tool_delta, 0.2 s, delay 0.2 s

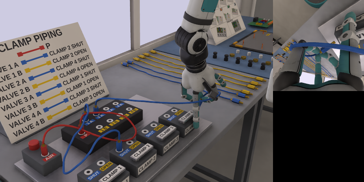R 208 480 887, 26 91 31, -77 0 63, 3, tips 0 -8 132, 99 -32 141, 6 9 132, -7 7 133, -89 -29 145. Base. Camera 558, 0 45 89, 100 1 0

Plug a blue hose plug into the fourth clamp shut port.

R512501505499500500497t500509494i500500499m495492494r506494494l500500500 B500500500
